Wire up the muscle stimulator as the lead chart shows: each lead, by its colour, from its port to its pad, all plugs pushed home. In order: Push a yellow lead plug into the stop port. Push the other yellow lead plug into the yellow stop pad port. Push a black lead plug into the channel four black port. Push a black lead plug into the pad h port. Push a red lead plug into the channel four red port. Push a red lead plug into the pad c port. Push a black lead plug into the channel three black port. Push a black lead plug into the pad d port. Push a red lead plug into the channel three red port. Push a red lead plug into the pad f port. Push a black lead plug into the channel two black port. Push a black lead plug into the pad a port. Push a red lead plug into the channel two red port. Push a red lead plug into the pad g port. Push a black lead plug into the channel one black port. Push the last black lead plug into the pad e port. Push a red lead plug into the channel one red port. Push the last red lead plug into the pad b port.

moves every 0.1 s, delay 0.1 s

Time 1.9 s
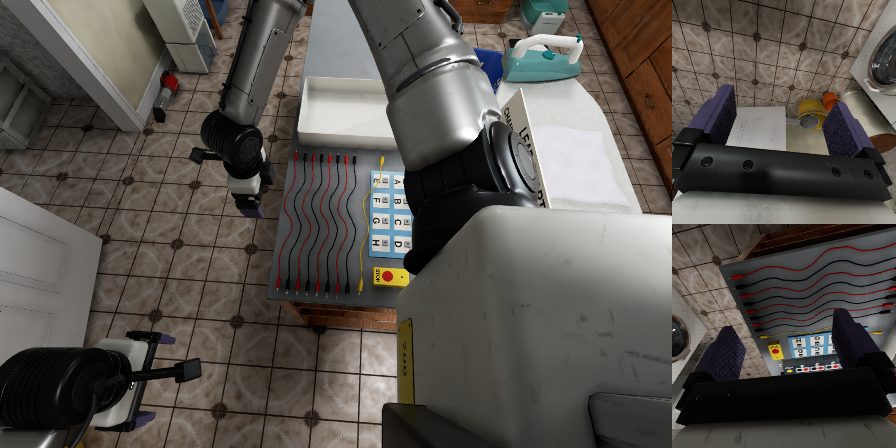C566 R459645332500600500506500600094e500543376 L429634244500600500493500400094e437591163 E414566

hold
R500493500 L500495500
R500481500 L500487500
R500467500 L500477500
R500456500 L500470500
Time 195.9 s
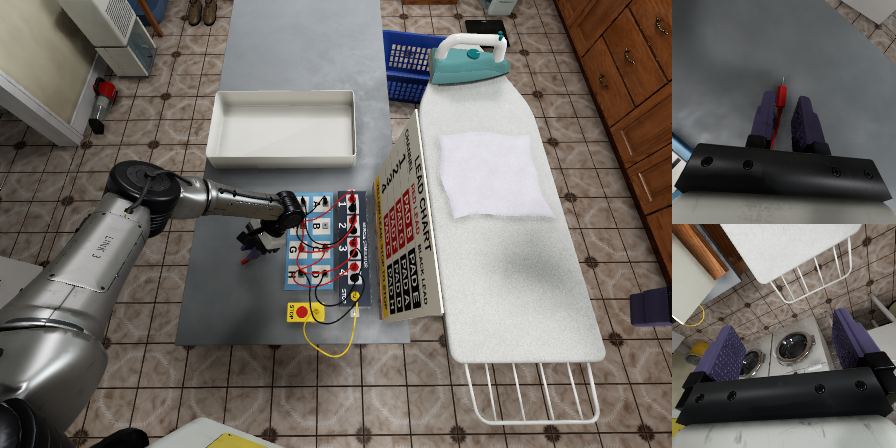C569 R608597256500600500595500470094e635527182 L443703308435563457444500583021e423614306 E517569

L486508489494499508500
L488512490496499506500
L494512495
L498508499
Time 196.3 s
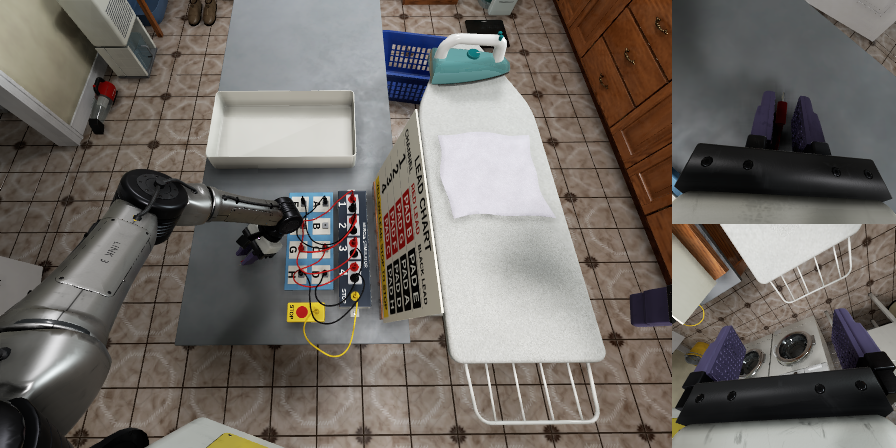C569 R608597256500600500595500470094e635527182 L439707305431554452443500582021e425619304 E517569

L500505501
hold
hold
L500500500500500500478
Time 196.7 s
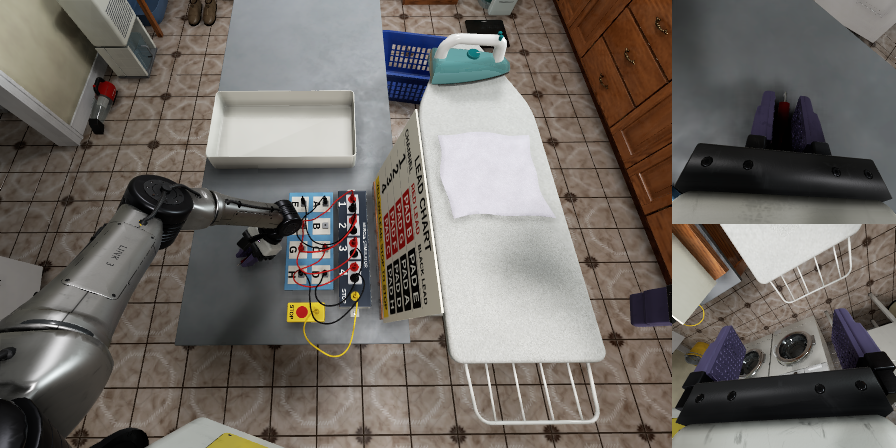C569 R608597256500600500595500470094e635527182 L439709305431554452443500582021e426620303 E517569

hold
hold
hold
hold
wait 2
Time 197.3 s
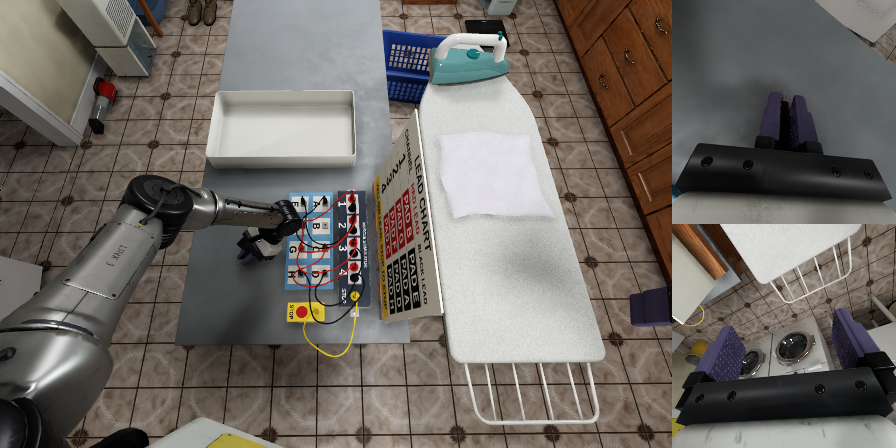C569 R608597256500600500595500470094e635527182 L439709305431554452443500582011e426620303 E517569

hold
L501491500501500498500e494490506
L503480501503500496500
L508470504507499492500
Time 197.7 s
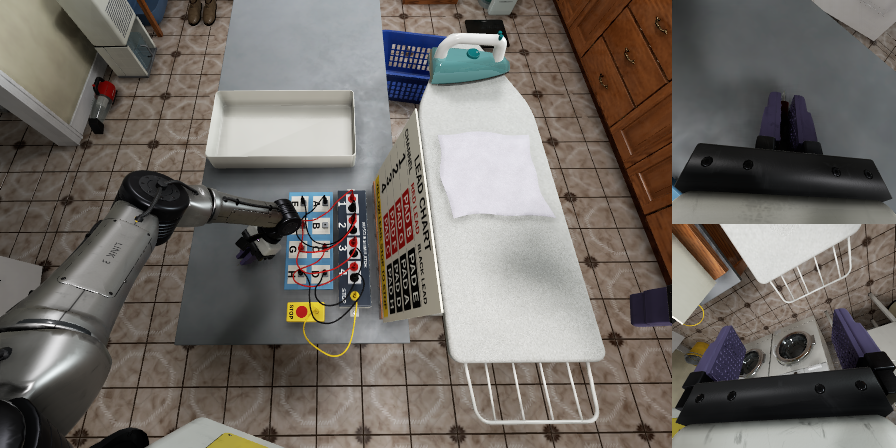C569 R608597256500600500595500470094e635527182 L439705305433558454443500582011e422615305 E517569

L513464506510498488500
L520460509513498484500
L526460511516497481500
L531464513517497479500e474470503
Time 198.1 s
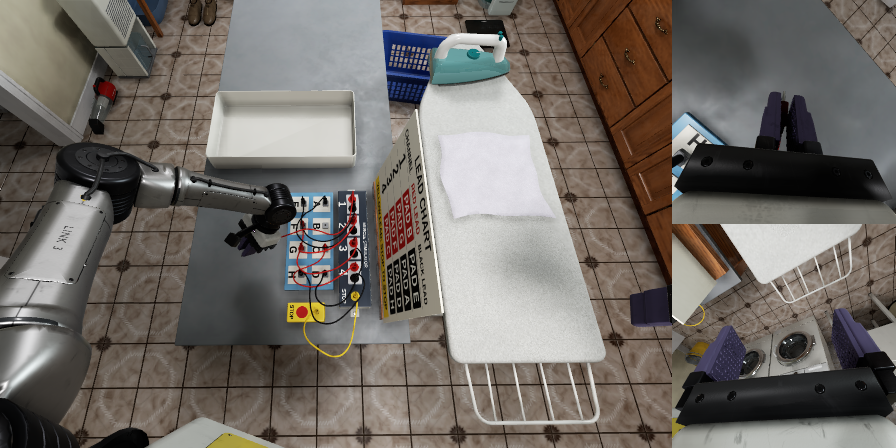C569 R608597256500600500595500470094e635527182 L448688308450580466440497580011e408601309 E517569

L533469514517497478500e479475501
L536475516518497478500
L539481517518497478500
L543487518518497478500
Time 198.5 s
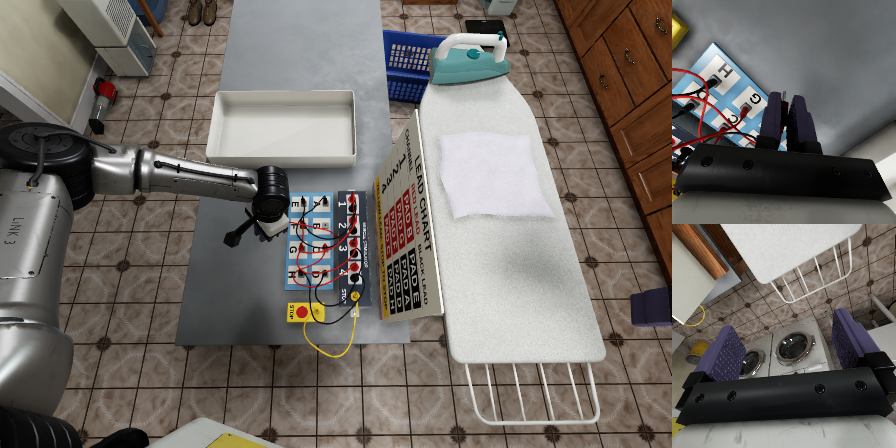C569 R608597256500600500595500470094e635527182 L464676315482598489436496577011e401593309 E517569

L544493519518498478500
L546501520518498478500
L545510521518497479500
L540524519518497480500
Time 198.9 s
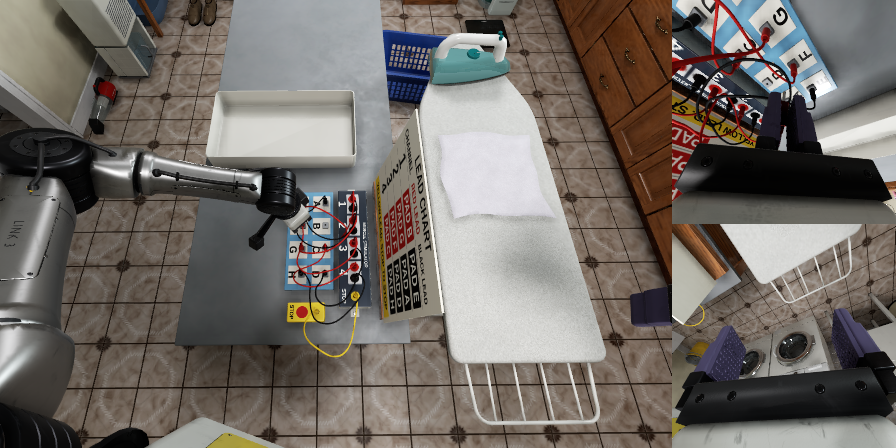C569 R608596256500600500595500470094e635527182 L484676324514598516432498573011e403598308 E517569

L533536515517498481500e511535489
L522541509514498483500e507536485
L512539505511499487500
L504533501507499493500
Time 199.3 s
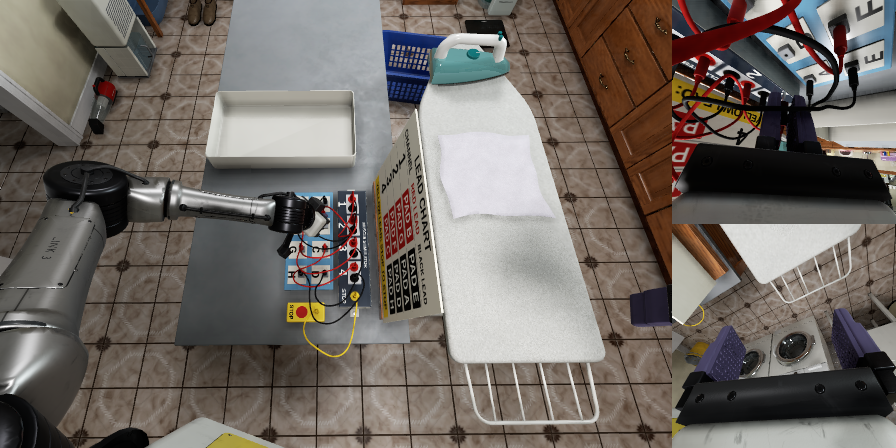C569 R608597256500600500595500470094e635527182 L494692329536586536429500571011e407613302 E517569

L501525500503499496500
L499517501
L499511500
hold
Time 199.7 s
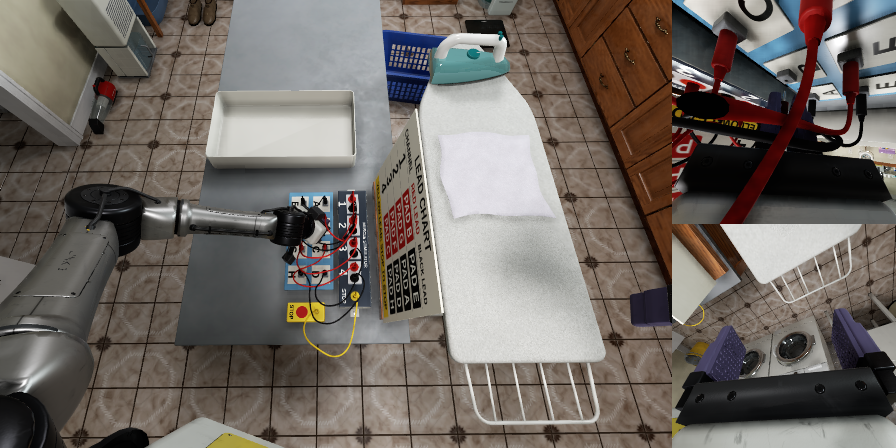C569 R608597256500600500595500470094e635527182 L495699329539583539429501570011e408618299 E517569

hold
hold
L499502500
L498504500
L499505499
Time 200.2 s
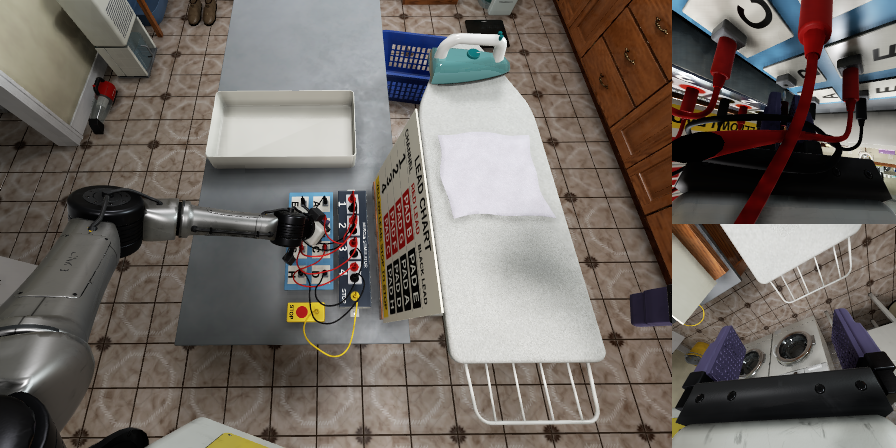C569 R608597256500600500595500470094e635527182 L494700329539583539429501570011e408619298 E517569

L500505499
L500507500
L499509500
L499511500
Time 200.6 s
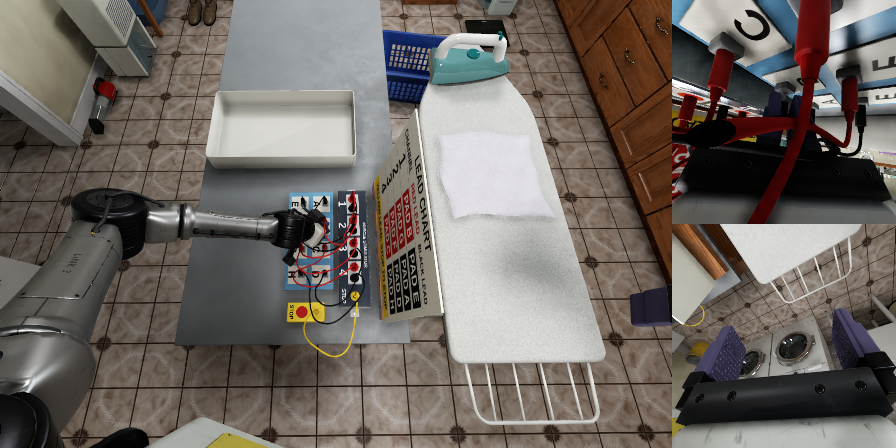C569 R608597256500600500595500470094e635527182 L494703329539583539429501570011e409621297 E517569

L499512500
L499510500500500501500
hold
L499502500
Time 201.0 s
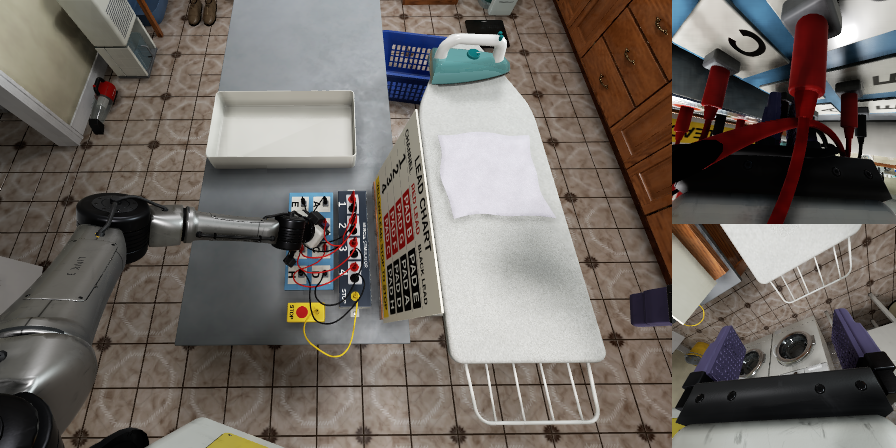C569 R608597256500600500595500470094e635527182 L494705329540583539429501570011e409622297 E517569

L499500500
L499499500
hold
hold
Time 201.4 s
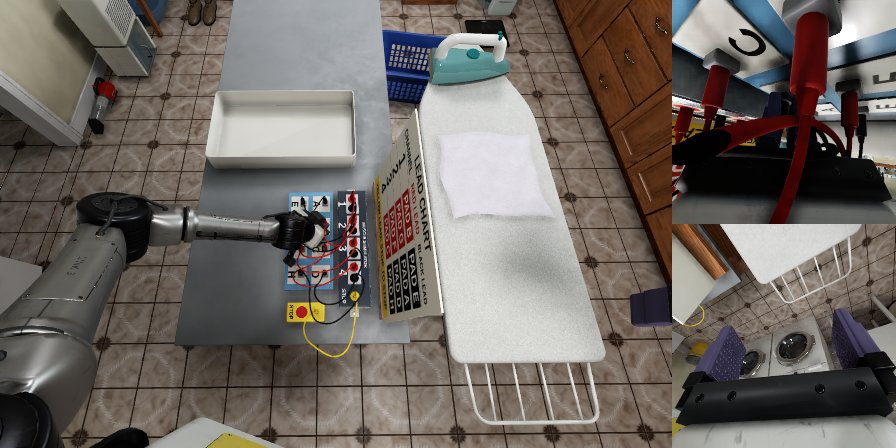C569 R608596256500600500595500470094e635527182 L494705329539583539429500570011e409622297 E517569

L499499500500500500514
L499499500500500500510
hold
hold
hold
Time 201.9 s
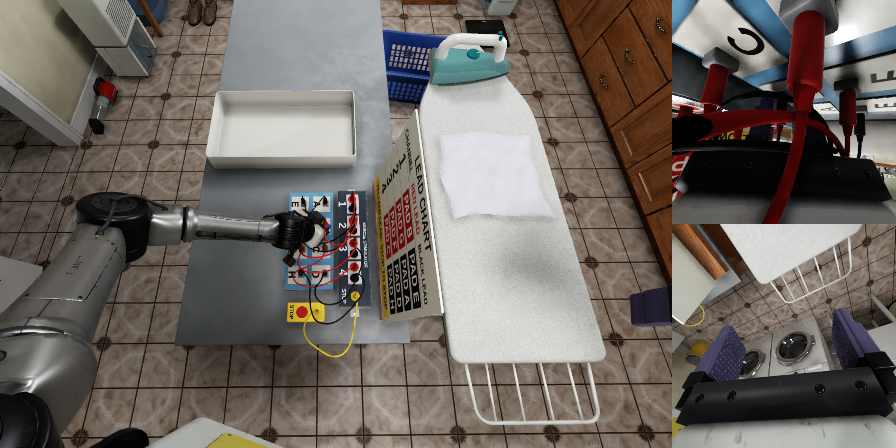C569 R608597256500600500595500470094e635527182 L494705329539583539429500570020e409621297 E517569

hold
L499495498
L496486495e491491503
L492476493499501501500e485483506
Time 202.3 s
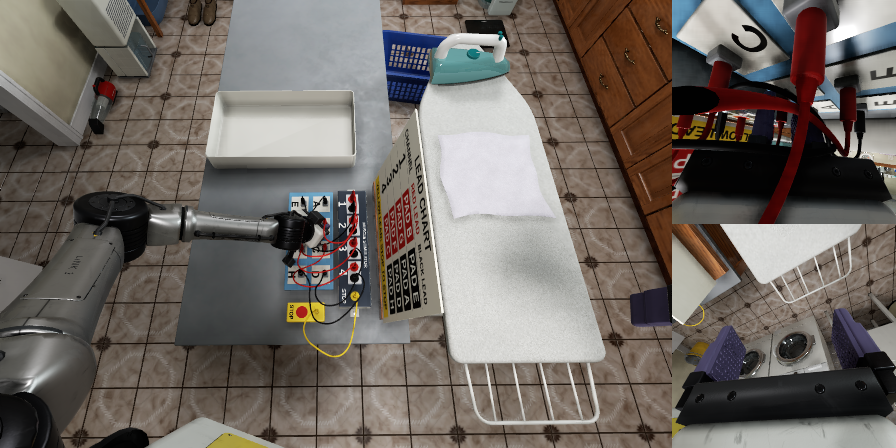C569 R608597256500600500595500470094e635527182 L493702328539583539429500570021e407620298 E517569

L489466491498503502500e481476507
L488463489495507504500e482467512
L488466489490513507500
L488469491488518507500
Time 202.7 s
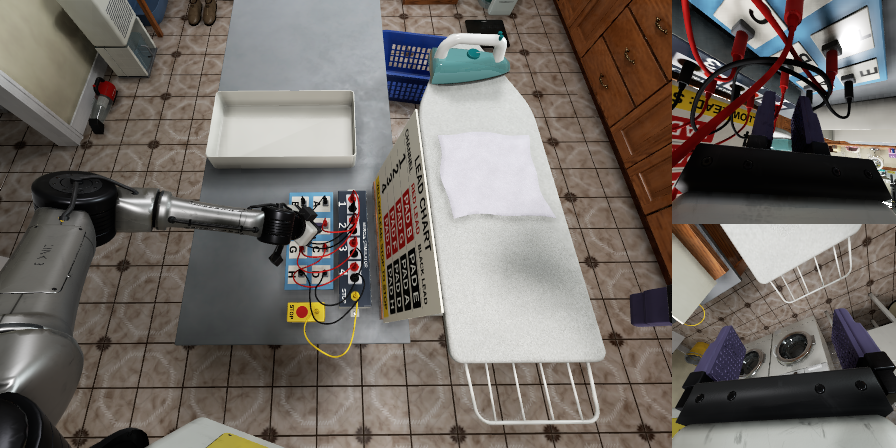C569 R608597256500600500595500470094e635527182 L488687323537589528437502578021e400606303 E517569

L487471491488521506500
L485473491489522505540
L485474491491522502540
L483477491494523499540
